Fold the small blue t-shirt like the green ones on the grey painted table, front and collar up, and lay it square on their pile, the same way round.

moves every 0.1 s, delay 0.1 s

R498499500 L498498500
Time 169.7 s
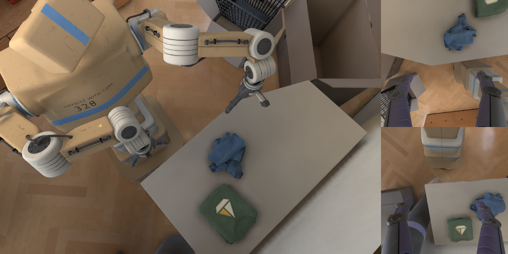C574 R461733292500600500583500556126t500426646i500574647e409657278 L549717338500600500418500443126t500575646i500426647e494637344

B501503500
B503510502
B505520503
B508530505
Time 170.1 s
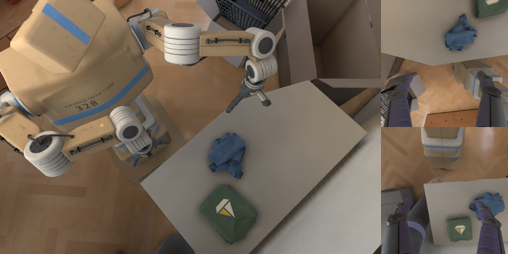C574 R464733293500600500582500557126t500426646i500574647e414657280 L552717339500600500418500443126t500575646i500426647e498637346

B510539506
B512548508
L500500502 B514555509
B516560510
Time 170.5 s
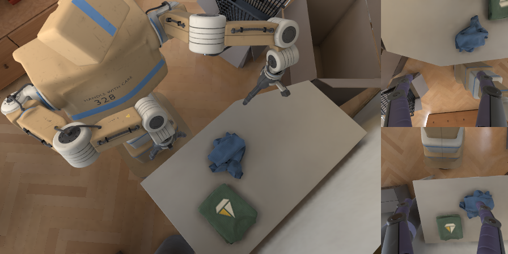C574 R484734301500600500581500558126t500426646i500574647e434657287 L571717350500600500419500441126t500575646i500426647e516637355

B517565511
B517568511
B517569511
B517567511
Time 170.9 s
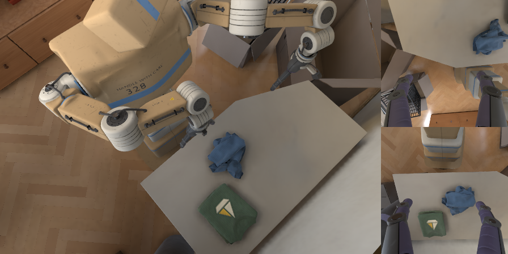C574 R514734314500600500579500561126t500426646i500574647e463657298 L599717365500600500421500439126t500575646i500426647e544637368

B517565511
B516562510
B515557509
B514552508
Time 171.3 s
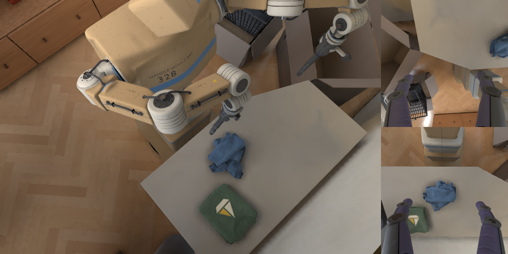C574 R537734325500600500578500563126t500426646i500574647e484657306 L621717378500600500423500437126t500575646i500426647e562637378

B511543507
B509534506
B506524504
B504514502
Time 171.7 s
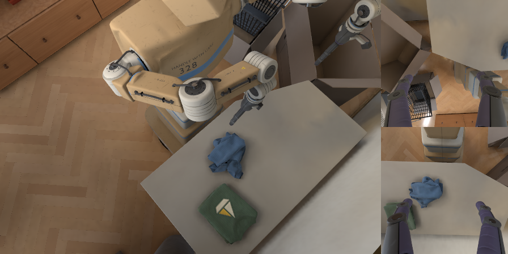C574 R555733334500600500576500565126t500426646i500574647e505657315 L638717389500600500424500435126t500575646i500426647e582636389

hold
hold
hold
hold
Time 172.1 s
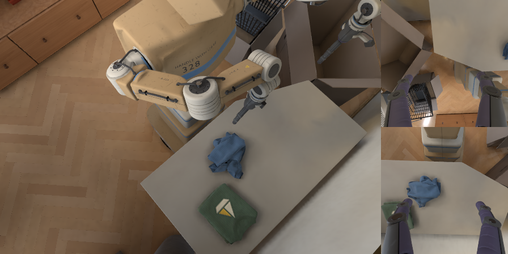C574 R556733334500600500576500565126t500426646i500574647e507657315 L639717390500600500424500435126t500575646i500426647e583636390

hold
R499500501 L499500501
R498505500e501507500 L498505500e504514495
R497513499e501515500 L498512500e506527491
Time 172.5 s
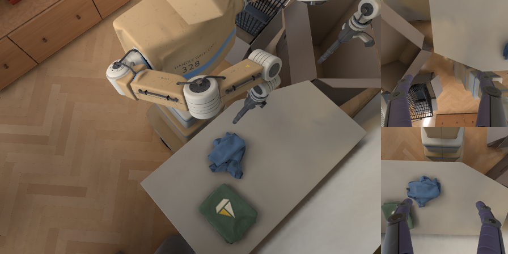C574 R557735335500600500576500565126t500426646i500574647e507658316 L639718390500600500424500435126t500575646i500426647e584638389

R498521499e502522499 L498520500e507536489
R498526500e502525499 L498526500e507539488
R498525501e502525499 L498525500e506534492
R498522501e502524499 L498522500e505528497
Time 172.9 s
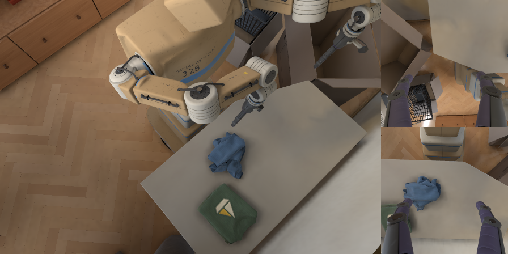C574 R556744334500600500576500565126t500426646i500574647e507665315 L639728390500600500424500435126t500575646i500426647e585650385

R498519501e502522500 L498519501e503523499
R498519500e501521499 L498519501e503522500
R498520500e501522499 L498519500e503522500
R498520500e502523499 L498520500e503523500
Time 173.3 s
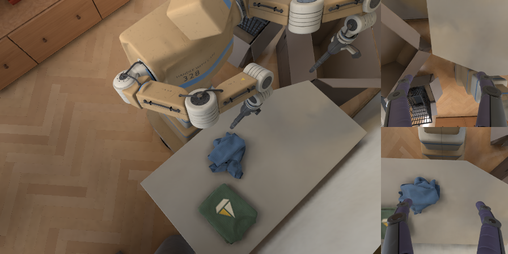C574 R556754334500600500576500565126t500426646i500574647e508676314 L639738390500600500424500435126t500575646i500426647e586662384

R498516500e501520500 L498516500e502520501
R498509500e500513501 L498508501e502514502
hold
hold
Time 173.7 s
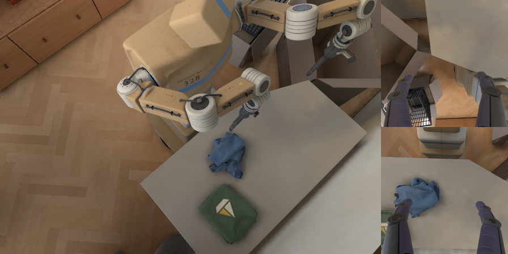C574 R556759334500600500576500565126t500426646i500574647e508682314 L639742390500600500424500435126t500575646i500426647e586668384

hold
hold
hold
R494499495501500498500t500502501i500497501
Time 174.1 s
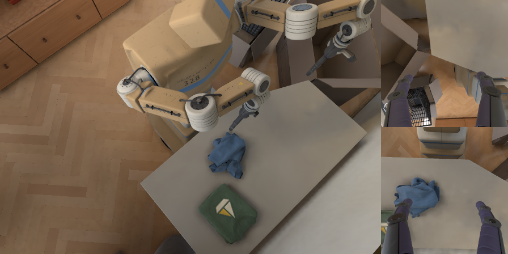C574 R556759334500600500576500565126t500426646i500574647e508681314 L639742390500600500424500435126t500575646i500426647e586668384

R489499489503500497500t500508503i500488504e486494478
R483499482505501495500t500510500i500490500e476491466
R479500477506501493500t500504501i500493502e468491461
R478501475506501492500t500498498i500503498e463493460
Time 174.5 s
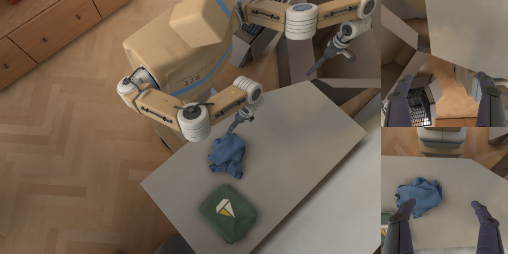C574 R551759328507600506577491564112t500434648i500563649e498678301 L639742390500600500424500435126t500575646i500426647e586668384

R478501475507501493500t500507498i500494498e461498462
R478501476507501493500i500494498e461505463
R478503475507501492500t500510499i500492498e459512464
R478504474507501492500t500508500i500490499
